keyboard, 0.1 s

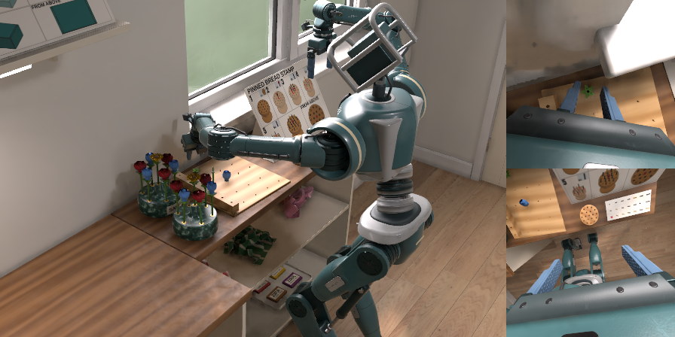R 243 838 2074, 0 100 0, 61 0 80, 110. L -194 1146 2009, -18 87 46, 92 -2 39, 37. Base. Camera 1229, 1 51 86, 100 -1 0

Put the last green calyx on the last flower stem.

L> f1
